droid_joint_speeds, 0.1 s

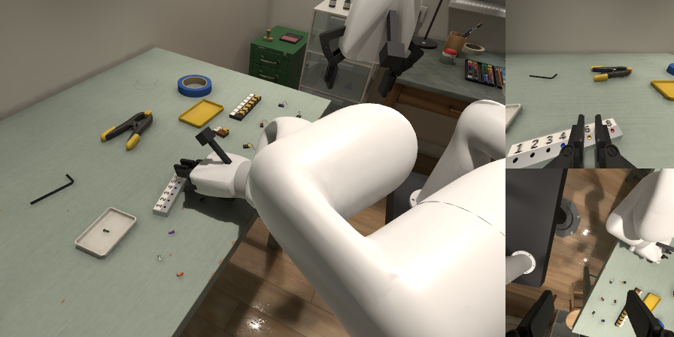R joints 44 -32 -12 124 -4 83 -73, 352 -171 1108, 4 8 -100, 96 29 6, 89. L joints 25 39 19 102 -133 48 140, 651 -79 870, 94 -15 -29, -16 -99 0, 14. Camera 368 387 1362, 20 -72 -67, -94 -34 7

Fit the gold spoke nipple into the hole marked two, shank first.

[0.00, 0.00, 0.00, 0.00, 0.00, 0.00, 0.00, 0.00, 0.01, 0.03, 0.00, -0.01, -0.02, 0.02, 0.02, 0.84]
